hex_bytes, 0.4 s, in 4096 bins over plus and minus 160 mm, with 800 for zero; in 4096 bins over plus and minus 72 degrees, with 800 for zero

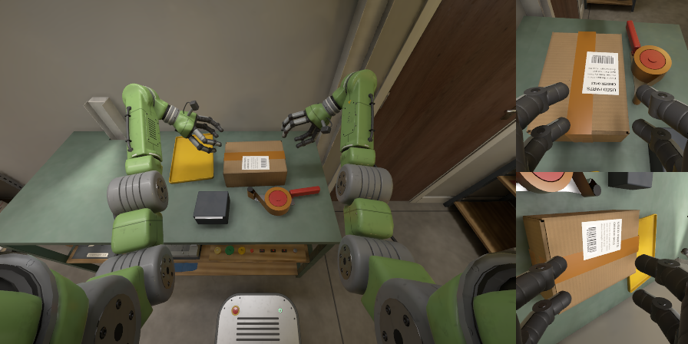R 124 469 528, -67 74 -3, -74 -67 -3, 60, tips 19 -39 147, 18 38 147, -18 37 147, -18 -39 147. L -153 473 519, 77 64 3, 4 -1 -100, 60, tips 18 38 147, 18 -38 147, -18 -39 147, -18 38 147. Base. Head 0 52. Camera 1577, 0 79 61, 100 0 0

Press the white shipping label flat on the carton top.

done
